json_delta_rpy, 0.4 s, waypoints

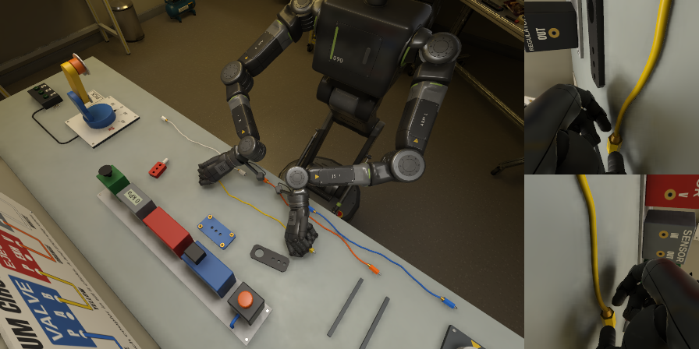R 579 -226 8, -3 -75 -66, 100 -1 -2, 13, tips 17 27 107, 17 67 108, 6 43 74, -10 40 66, -21 39 60. L 584 220 7, -1 76 -65, -100 1 3, 13, tips 17 -27 107, 17 -67 108, 6 -43 75, -10 -40 67, -21 -39 60. Base. Camera 881 284 796, -44 -36 -82, -63 78 -1

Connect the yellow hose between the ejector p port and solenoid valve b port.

{"right": {"position": {"x": -0.8, "y": -0.4, "z": -11.2}, "rotation": {"roll": 0.0, "pitch": -0.1, "yaw": 0.1}, "grip": 0.13, "thumb": {"thumb_x": 0.0, "thumb_y": -0.2, "thumb_z": 0.1}, "middle": {"middle_x": 0.0, "middle_y": 0.1, "middle_z": 0.2}, "ring": {"ring_x": 0.0, "ring_y": 0.0, "ring_z": 0.1}, "little": {"little_x": 0.2, "little_y": 0.0, "little_z": 0.3}}, "left": {"position": {"x": -0.7, "y": -0.5, "z": -11.0}, "rotation": {"roll": -0.2, "pitch": -0.1, "yaw": -0.1}, "thumb": {"thumb_x": 0.0, "thumb_y": 0.1, "thumb_z": 0.0}, "middle": {"middle_x": 0.0, "middle_y": -0.1, "middle_z": 0.2}, "little": {"little_x": 0.3, "little_y": 0.0, "little_z": 0.1}}, "base": {"forward": 0.0, "left": 0.1, "turn_left": 0.0}}
